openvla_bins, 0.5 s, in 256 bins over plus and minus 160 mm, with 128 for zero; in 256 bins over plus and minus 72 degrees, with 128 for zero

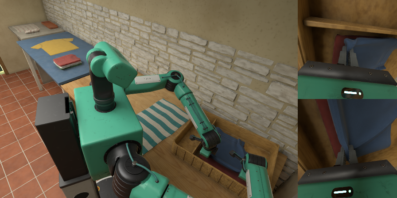R 495 395 921, 19 57 80, 60 -71 37, 10. L 336 313 1014, 18 58 80, 60 -71 37, 6. Base. Camera 915, 4 -78 -62

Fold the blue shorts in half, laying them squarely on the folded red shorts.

123 130 122 124 126 131 108 124 130 122 124 126 130 106 128 128 128
